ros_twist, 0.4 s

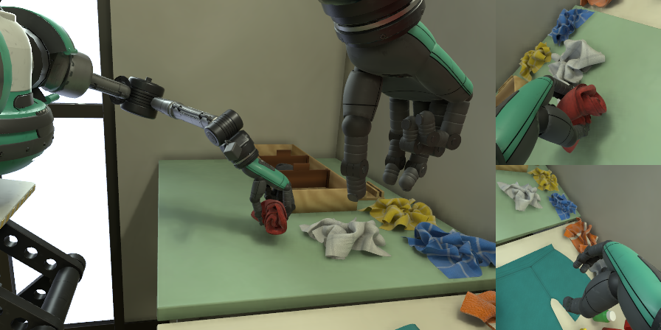R 503 -380 278, -1 1 -100, 89 45 0, 49, tips 15 15 125, 23 79 126, 6 79 126, -10 40 66, -22 39 59. L 544 78 42, 1 -1 -100, -98 18 -1, 18, tips 15 -31 124, 23 -64 125, 6 -64 125, -10 -41 59, -22 -41 54. Base. Camera 312 -685 377, 22 94 -26, 98 -21 4

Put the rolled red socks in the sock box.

right_twist: {linear: {x: 0.000, y: 0.000, z: 0.000}, angular: {x: 0.00, y: 0.00, z: 0.00}}
right_gripper: {position: 0.049}
right_thumb: {thumb_x: 0.000, thumb_y: 0.000, thumb_z: 0.000}
right_index: {index_x: 0.000, index_y: 0.000, index_z: 0.000}
right_middle: {middle_x: 0.000, middle_y: 0.000, middle_z: 0.000}
right_ring: {ring_x: 0.000, ring_y: 0.000, ring_z: 0.000}
right_little: {little_x: 0.000, little_y: 0.000, little_z: 0.000}
left_twist: {linear: {x: 0.009, y: 0.034, z: 0.108}, angular: {x: -0.01, y: 0.01, z: 0.10}}
left_gripper: {position: 0.018}
left_thumb: {thumb_x: 0.001, thumb_y: 0.003, thumb_z: 0.000}
left_index: {index_x: 0.003, index_y: -0.003, index_z: 0.002}
left_middle: {middle_x: 0.000, middle_y: -0.002, middle_z: 0.003}
left_ring: {ring_x: 0.000, ring_y: 0.002, ring_z: 0.007}
left_little: {little_x: 0.002, little_y: 0.001, little_z: 0.005}
cmd_vel: {linear: {x: 0.000, y: 0.000}, angular: {z: 0.000}}
